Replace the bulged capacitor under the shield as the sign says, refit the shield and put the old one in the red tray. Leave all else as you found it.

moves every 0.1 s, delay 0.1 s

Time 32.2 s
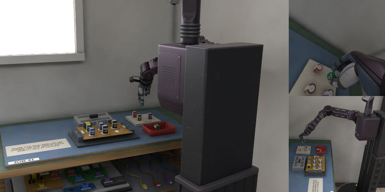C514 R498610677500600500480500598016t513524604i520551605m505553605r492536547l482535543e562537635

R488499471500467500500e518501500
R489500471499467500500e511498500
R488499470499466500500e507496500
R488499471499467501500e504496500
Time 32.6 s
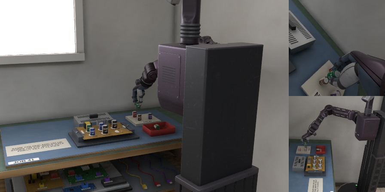C514 R494610665501600500438500578015t513524604i520551605m505553605r492536547l482535542e568536636

R488500470500467501500e503501500
R488500470500467500500e500502500
R488499470500467500500e501504500
R487498469500466500500e497505500
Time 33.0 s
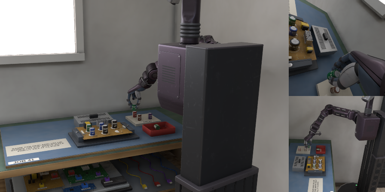C514 R489610654500600500409500542015t513524604i520551605m505553605r492536547l482535542e569536635

R488500467500466500500
R486499466500465500500
R487499466499466500500
R487500466499466500500
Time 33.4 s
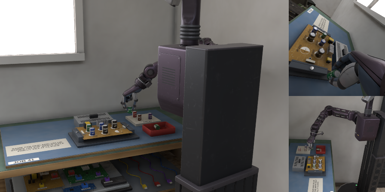C514 R484610641501600500400501496015t513524604i520551605m505553605r492536547l482535542e567539636

R487500467500466501500
R487500467500466501500e478514498
R487500467500466500500
R487500467500466500500
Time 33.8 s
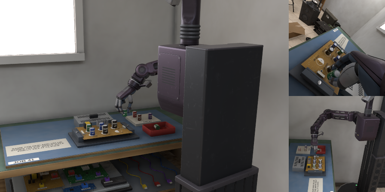C514 R479610628500600500413500451015t513524604i520551605m505553605r492536547l482535542e560547635

R487502468500467500500
R490509476500470501500
R494517484499472502500
R498520492498478502500e478514492
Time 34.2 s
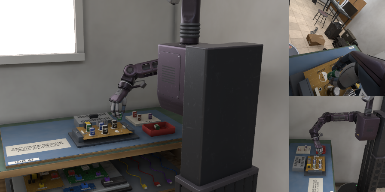C514 R474611616500600499444500417015t513524604i520551605m505553605r492536547l482535542e548552633

R499518496499484501500e483508493
R500514499500489501500e487505495
R500510499500493501500e492506496
R500505499500496500500
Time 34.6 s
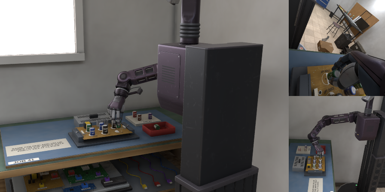C514 R473619614498600497466497406015t513524604i520551605m505553605r492536547l482535542e541557630

hold
hold
hold
R500500498502501502500
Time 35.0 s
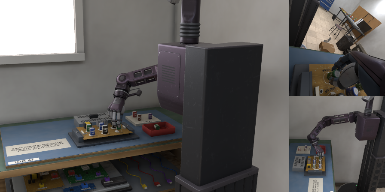C514 R473620614499600497470496405015t513524604i520551605m505553605r492536547l482535542e540558629

R501500498504502503500
R501501498
R500501499
R499503499
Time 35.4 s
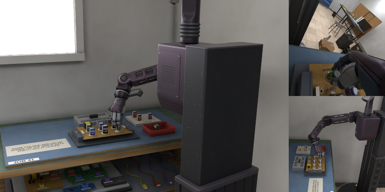C514 R474621614496600500468499405015t513524604i520551605m505553605r492536547l482535542e542557630

R499503498
R500502498
R500502498
R500502499
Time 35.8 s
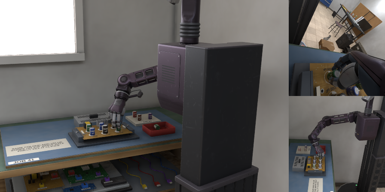C514 R473622614496600500468499405015t513524604i520551605m505553605r492536547l482535542e542558630

hold
hold
R500500498
hold
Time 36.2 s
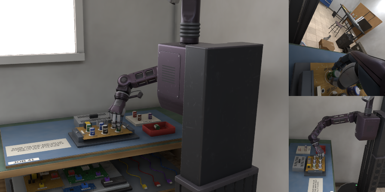C514 R473623614496600500468499405015t513524604i520551605m505553605r492536547l482535542e542558629

R500500499
hold
Rt501506499i499497499m500497499
R500499498t500499500i500499500m500499500
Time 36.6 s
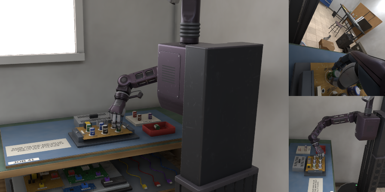C514 R473623614496600500468499405015t513524604i520551605m505553605r492536547l482535542e542559629

R500498498t500498500i500502500m500502500
Rt500496500i500504500m500505500
R499495499501500499500t500495500i500508500m500507500r500500501l500500501
R499490499500500497500t500497500r500498505l500498504
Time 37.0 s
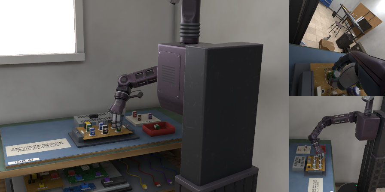C514 R474622614496600500468499405022t513521605i520555605m505556605r492536547l482535542e542558629

R499487499500500496500r500499504l500499503
R499487499r500498503l501499505
R499491498r500499504
R500495498l501499503
